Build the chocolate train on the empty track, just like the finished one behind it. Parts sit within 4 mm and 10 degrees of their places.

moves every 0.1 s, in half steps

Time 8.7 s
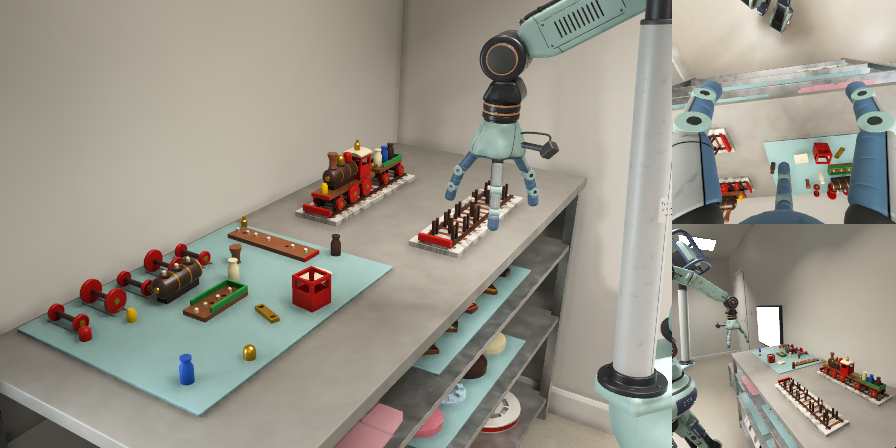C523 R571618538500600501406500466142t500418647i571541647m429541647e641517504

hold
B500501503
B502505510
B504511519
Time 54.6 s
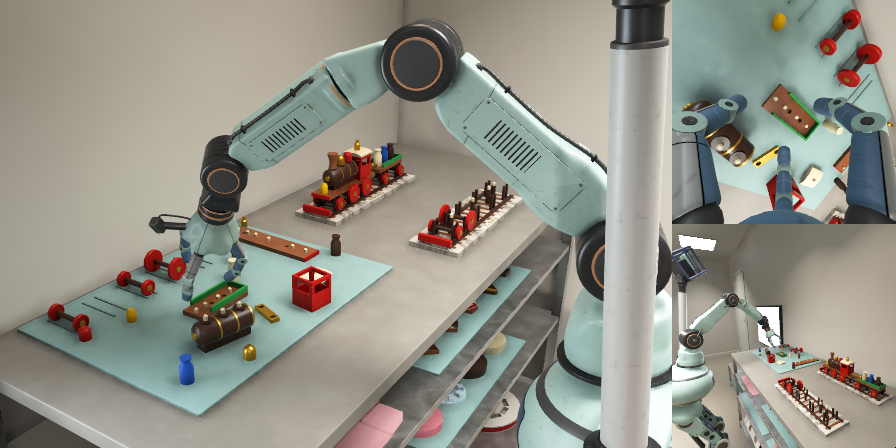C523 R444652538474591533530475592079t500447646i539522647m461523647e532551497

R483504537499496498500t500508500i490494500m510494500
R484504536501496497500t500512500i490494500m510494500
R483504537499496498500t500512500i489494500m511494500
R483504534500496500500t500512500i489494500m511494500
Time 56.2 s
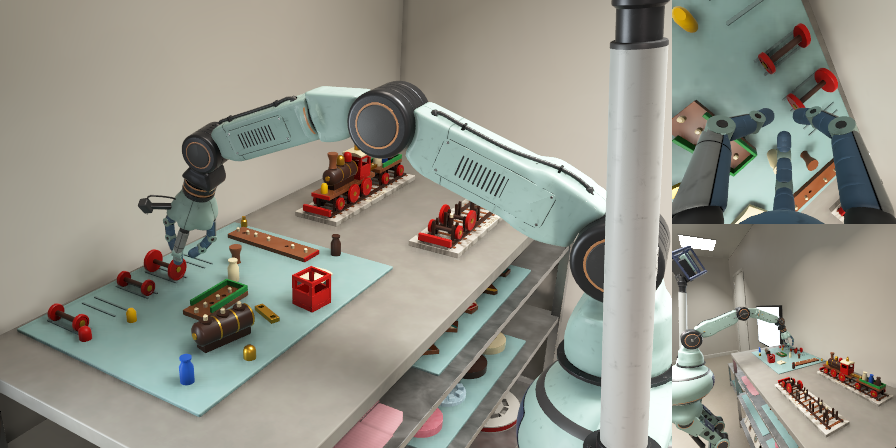C523 R429655570469591526515477596026t500478646i518510647m482511647e524576515

R486504527500494504500
R490504525500494504500m499500500
R490502522500494504500
R492504517
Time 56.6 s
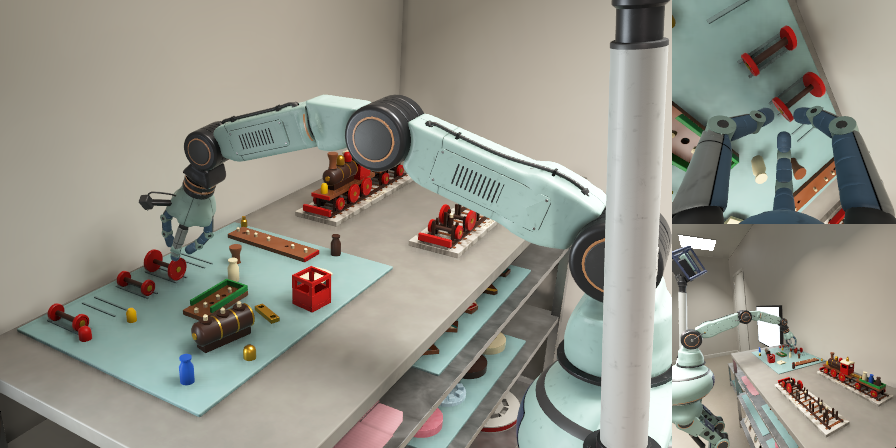C523 R427656575465590525511478597027t500478647i519511647m482511647e523582518

R492504514501496502500
R496506512501496502500
R498508508
R498510504
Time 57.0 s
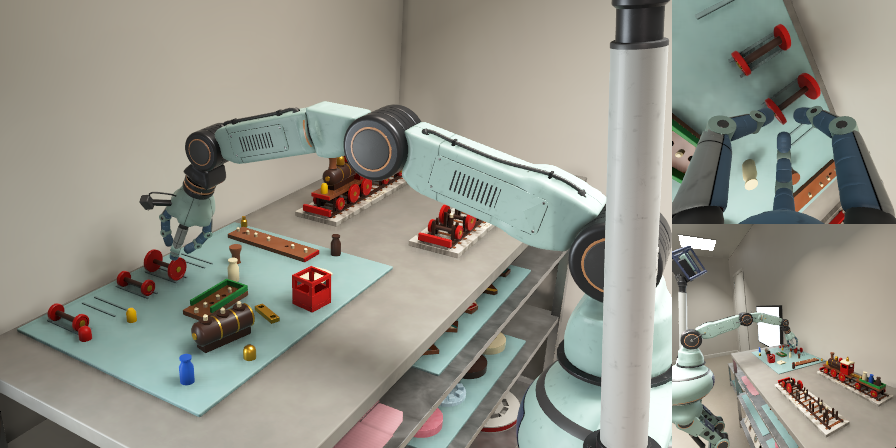C523 R426657578463590524509477597027t500478647i519511647m481511647e522586519

R498508501
hold
hold
hold
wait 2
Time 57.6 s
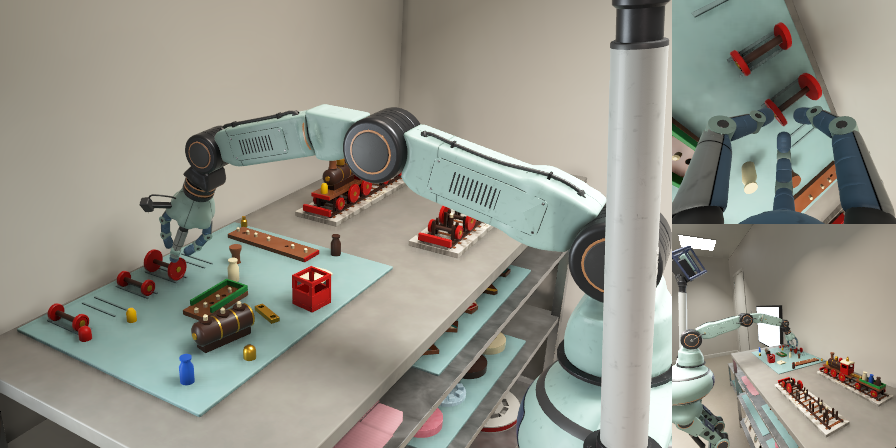C523 R425658578463590524509477597027t500478647i519511647m481511647e522587520

R500508500501500502500
R500518500
R500526500
R500532500t500505500i495497500m505497500
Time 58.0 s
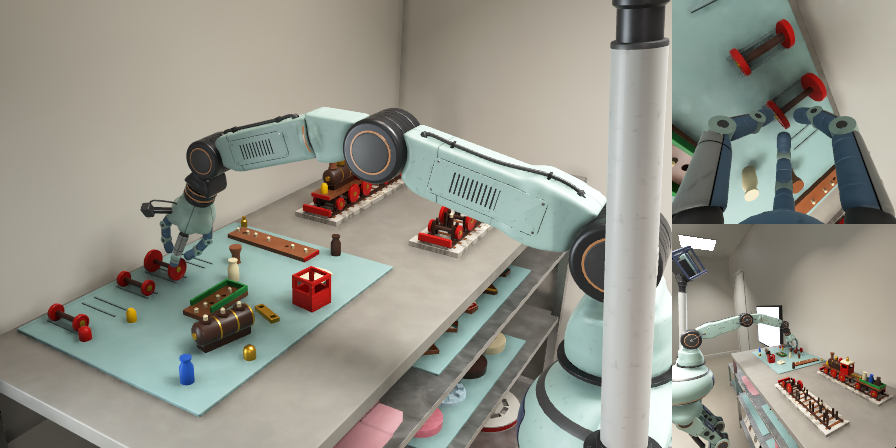C523 R425662578463589525509477597027t500478647i519511647m481511647e522588520

R500526500
R500520500t500505500i495497500m505497500
R500512500t500505500i495497500m505497500
Rt500505500i499500500m505497500
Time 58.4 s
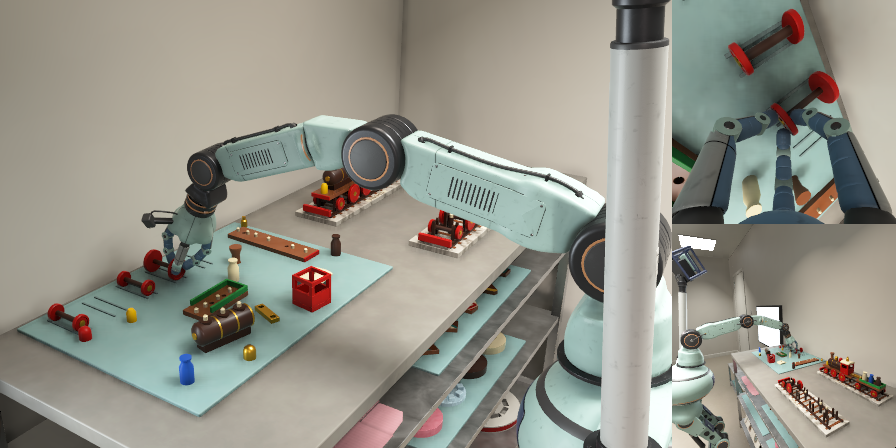C523 R425666578463589525509477597016t500484647i515508648m486507647e522590520

Rt500505500i499500499m506497499
Rt500506500m507497499
Rt500506500m506497499
Rt500506500m506498500
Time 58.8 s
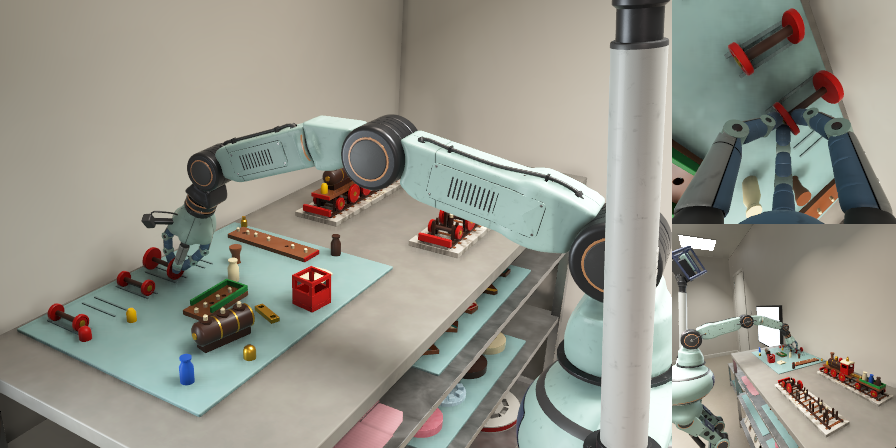C523 R425666578463589525509477597009t500490647i516509648m491504647e522590520

Rt500503499i497498499m502500499
Rt500504497i492495496m506498496
hold
Rt500505498i492495497m506497497
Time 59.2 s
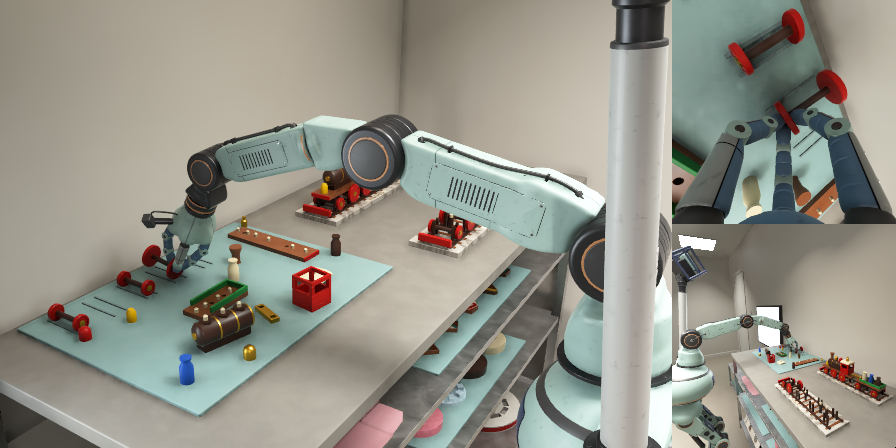C523 R425666578463589525509477597006t500492646i515509647m493503646e522590520

Ri492495497
hold
hold
hold
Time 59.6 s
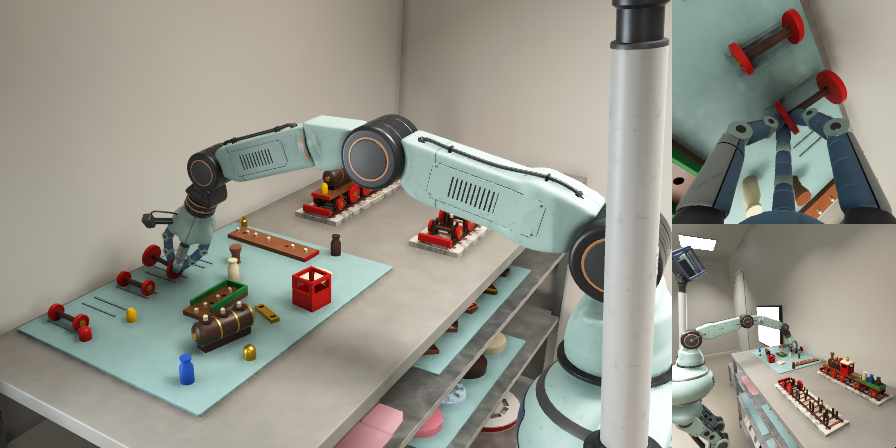C523 R425666578463589525509477597006t500493647i515509648m493503647e522590520

R500492500
R500482500
R500470500
R500466500
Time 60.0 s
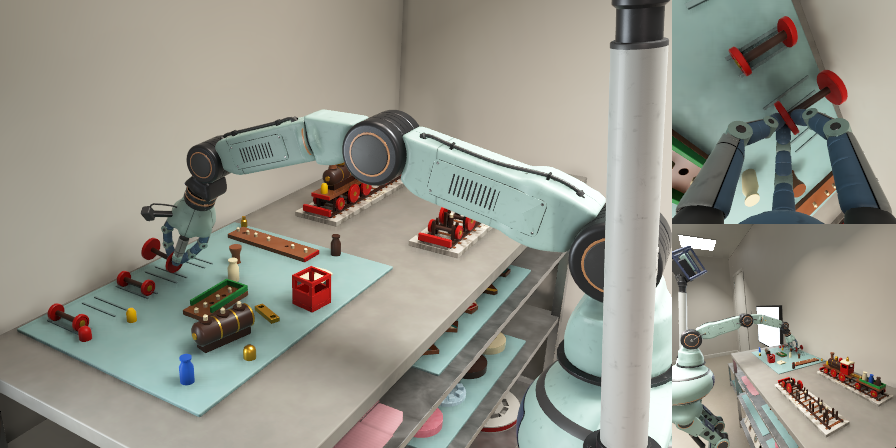C523 R425661578463589525509477597006t500492647i515509648m493503647e522588520

R500468500
R500476500
R500488500
hold
